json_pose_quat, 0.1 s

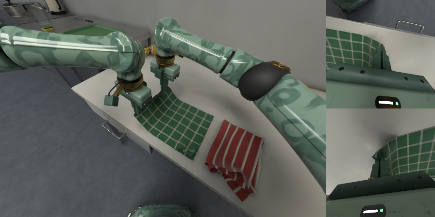R 618 -4 873, 2 3 -100, -60 -80 -4, 2. L 484 95 874, 1 4 -100, 60 80 4, 3. Base. Head 0 50. Camera 225 0 1194, 64 0 -77, 0 -100 0
{"right": {"position": [0.618, -0.004, 0.873], "rotation": [0.018, -0.949, 0.314, -0.004], "gripper": 0.002}, "left": {"position": [0.484, 0.095, 0.874], "rotation": [0.000, -0.316, -0.949, -0.021], "gripper": 0.003}, "base": [0.000, 0.000, 0.000], "head": [-0.001, 0.872]}

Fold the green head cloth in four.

{"right": {"position": [0.606, -0.020, 0.890], "rotation": [0.035, -0.949, 0.314, -0.008], "gripper": 0.003}, "left": {"position": [0.472, 0.080, 0.891], "rotation": [-0.005, -0.315, -0.948, -0.039]}}
